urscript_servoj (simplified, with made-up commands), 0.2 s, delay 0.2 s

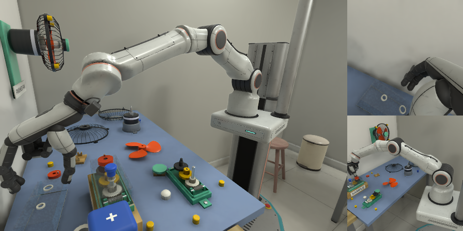R joints 5 59 53 -36 37 29, 923 -106 890, 6 -3 -100, 90 -43 7, 77, tips 21 17 177, 34 115 178, 9 116 178, -14 57 94, -30 56 84. Torso joints 516. Base. Camera 975 368 1176, -70 -66 -29, -69 72 4
servoj([0.0837, 1.0215, 0.9275, -0.6251, 0.6443, 0.5133])
rq_move(111)
set_thumb([0.021, 0.017, 0.177])
set_index([0.034, 0.115, 0.178])
set_middle([0.009, 0.116, 0.178])
set_ring([-0.014, 0.057, 0.094])
set_little([-0.030, 0.056, 0.084])
set_torso([0.516])
set_base([0.000, 0.000, 0.0000])

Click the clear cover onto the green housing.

servoj([0.0676, 1.0894, 0.9067, -0.6682, 0.6021, 0.5949])
rq_move(115)
set_thumb([0.021, 0.020, 0.177])
set_index([0.034, 0.113, 0.178])
set_middle([0.009, 0.114, 0.178])
set_little([-0.030, 0.056, 0.085])
